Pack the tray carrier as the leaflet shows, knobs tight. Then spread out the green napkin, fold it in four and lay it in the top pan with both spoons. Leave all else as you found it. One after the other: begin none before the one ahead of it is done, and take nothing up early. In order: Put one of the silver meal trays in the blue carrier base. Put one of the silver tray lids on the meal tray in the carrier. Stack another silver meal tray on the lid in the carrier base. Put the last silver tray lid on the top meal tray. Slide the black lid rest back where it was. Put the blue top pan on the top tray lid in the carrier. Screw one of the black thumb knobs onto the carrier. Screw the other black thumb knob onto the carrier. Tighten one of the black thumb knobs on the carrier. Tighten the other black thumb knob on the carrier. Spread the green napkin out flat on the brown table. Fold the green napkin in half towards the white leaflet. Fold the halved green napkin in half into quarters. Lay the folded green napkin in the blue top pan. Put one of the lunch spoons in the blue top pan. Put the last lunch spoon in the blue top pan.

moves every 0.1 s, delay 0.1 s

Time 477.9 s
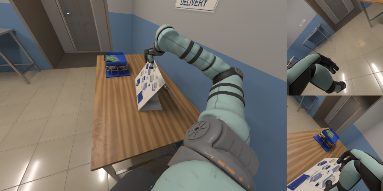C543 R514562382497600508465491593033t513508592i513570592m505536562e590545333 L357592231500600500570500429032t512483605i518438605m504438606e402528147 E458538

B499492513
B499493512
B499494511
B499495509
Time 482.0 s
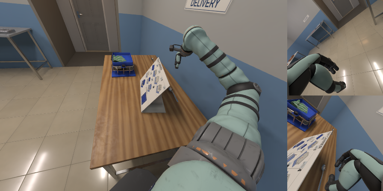C543 R559564389498600499522502598011t514521590i515554590m505536561e604552322 L357592231500600500570500429032t512483605i518438605m504438606e401528148 E458538

R535514513498519500500m500500501
R531518514498518500500e499504500
R527521516498518501500e497503503
R524524517498518501500e495500505
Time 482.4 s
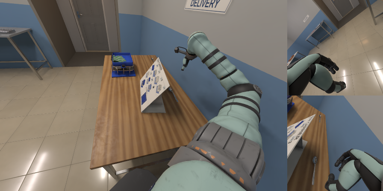C543 R575572396495600495551507586013t514521591i515557592m505537562e604554321 L357592231500600500571500429032t512483605i518438605m504438606e401528148 E458538

R522525518498518501500e493499507 Le500501501
R521525519499518501500e491498509 Le499500500
R521525518499518501500e489499510
R521525517499518502500
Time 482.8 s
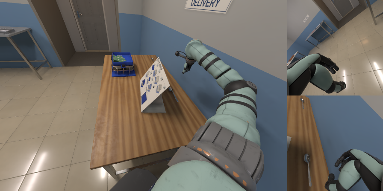C543 R584584405492599493572511569013t515521591i515557592m505537562e601553324 L357592231500600500571500429032t512483605i518438605m504438606e401528148 E458538

R520524517499517502500
R518521515499515501500
R513515511499511500500
R507509506500507500500
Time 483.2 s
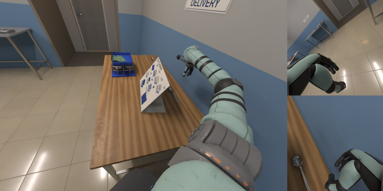C543 R592593411488599493585514551013t515521591i515557592m505537562e594556330 L357591231500600500570500429032t512483605i518438605m504438606e401528148 E458538

R502504502
hold
hold
hold
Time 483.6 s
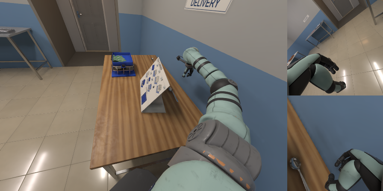C543 R592594412488599493586514549013t515521591i515557592m505537562e593557331 L357591231500600500571500429032t512483605i518438605m504438606e401528148 E458538

hold
R500503499e499504501 L500504499e499505501
R500511499e499509502 L500512499e498509503
R500518499e500513502 L500519499e498512505
R500521500500500500500e500514502 L499522500500500499500e498514505
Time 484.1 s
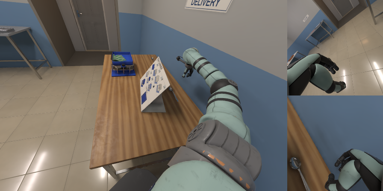C543 R593596412488599493586514548013t515521591i515557592m505537562e594557330 L357593230500600500570500429032t512483605i518438605m504438606e401528148 E458538

R500520500e500513502 L500520500e499512506
R500517499500500500500e501512501 L500517499500500500500e501509506
R501516498e501512501 L501517498e502507507
R501516498500500500500e500512501 L501518499e502507508
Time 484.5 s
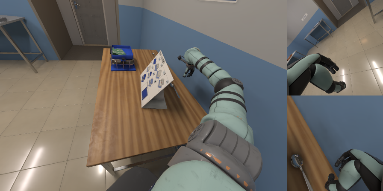C545 R597596407488599493587514548013t515521591i515557592m505537562e599554325 L361593226501600499570499429032t512483605i518438605m504438606e405523147 E458538

R500517499e500511501 L500519499e502507509
R500519499e499512501 L500519499e503506510
R500517498e500513501 L500518499e504504511
R500515498e500514501 L501516498e505504512
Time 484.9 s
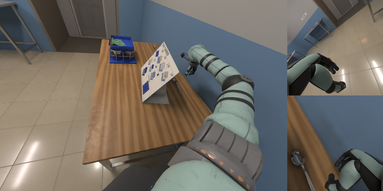C547 R602593402489599493587514548013t515521591i515557592m505537562e604547320 L365590223501600500570499429032t512483605i518438605m504438606e410513147 E458538

R501515498e500517500 L501514498e507503512
R501511498e500521500 L501510498e509503513
R501503498501500501500e501515500 Le509501509
R501498498e500504501 L501498498501500501500
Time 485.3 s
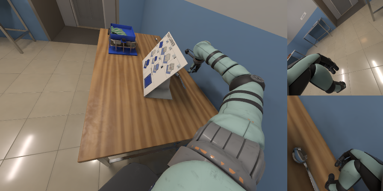C549 R608587396488599493587514547013t515521591i515557592m505537562e610543314 L369584218501600499569499428032t512483605i518438605m504438606e418502148 E458538

Re499498502
hold
hold
hold
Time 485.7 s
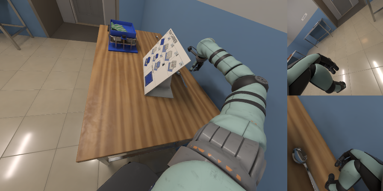C549 R608586396487599494587514547013t515521591i515557592m505537562e610543314 L370583218500600500569500428032t512483605i518438605m504438606e419500148 E458538

R498501501500502500500
R497504503500504500500
R496509506499507501500
R496512509499511501500
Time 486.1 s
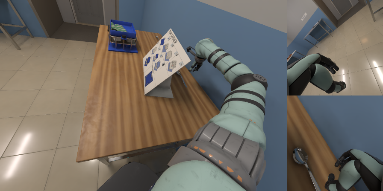C549 R607588397487599494589514543013t515521591i515557592m505537562e606540316 L370583218500600500569500428032t512483605i518438605m504438606e419500147 E458538

R495513512500514501500
R493515514500514501500
R490517513500510499500
R488517511501506496500
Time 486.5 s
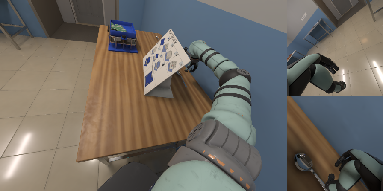C549 R605595403484599495596517524013t515521591i515557592m505537562e597548325 L370583218500600500569500428032t512483605i518438605m504438606e419500147 E458538

R488516508502503494500
R490515506502501493500
R494514503
R497513500501500498500
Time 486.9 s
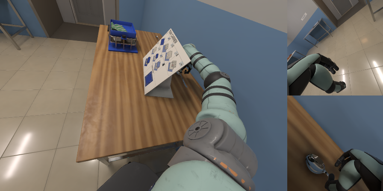C549 R600603407492600498598508521013t515521591i515557592m505537562e592555328 L370583218500600500569500428032t512483605i518438605m504438606e419500147 E458538

R499511499
R500508499
R500503499 L500499499
R500500498
